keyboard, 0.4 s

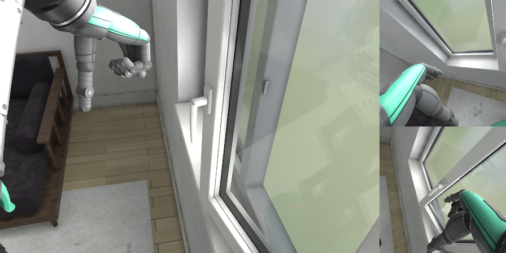R -109 227 393, 0 100 0, 56 0 83, 71, tips 15 -12 123, 16 105 124, 6 44 79, -10 39 71, -22 39 65. L -301 170 632, 0 100 0, -56 0 -83, 96, tips 15 12 123, 21 -106 124, 4 -106 125, -13 -107 122, -28 -104 102. Camera 1704, 1 61 79, 100 -1 0

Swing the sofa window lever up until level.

R> a3 f4 w2 j3 x13 thumb 0 11 1 index 0 -12 1 middle 0 0 -4 ring 0 1 -4 little 0 0 -1
